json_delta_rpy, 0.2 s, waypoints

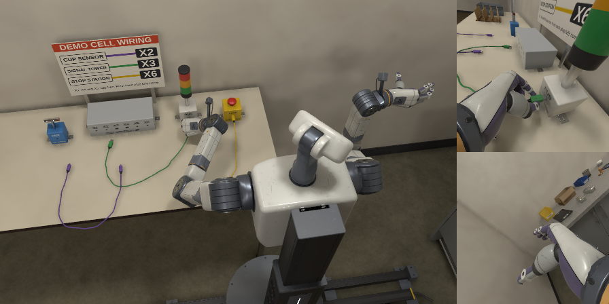R 377 -483 501, 76 -64 -14, -64 -77 4, 96, tips 15 -12 123, 21 106 124, 4 106 125, -13 107 122, -28 104 102. L 679 294 46, 67 1 -74, 1 -100 0, 2, tips 16 -36 123, 16 -61 124, 7 -45 63, -10 -43 56, -22 -42 50. Base. Camera -635 341 1647, 57 -10 -81, -15 -99 1

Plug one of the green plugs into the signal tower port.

{"right": {"position": {"x": 0.4, "y": -0.1, "z": -0.2}}, "left": {"position": {"x": 10.5, "y": -2.6, "z": -1.0}, "grip": 0.00, "thumb": {"thumb_x": 3.0, "thumb_y": -13.0, "thumb_z": -4.0}, "index": {"index_x": 2.0, "index_y": 13.0, "index_z": -4.0}, "middle": {"middle_x": 0.0, "middle_y": 0.4, "middle_z": 0.5}, "ring": {"ring_x": -0.1, "ring_y": 0.0, "ring_z": -0.4}, "little": {"little_x": 0.4, "little_y": 0.0, "little_z": 0.0}}}
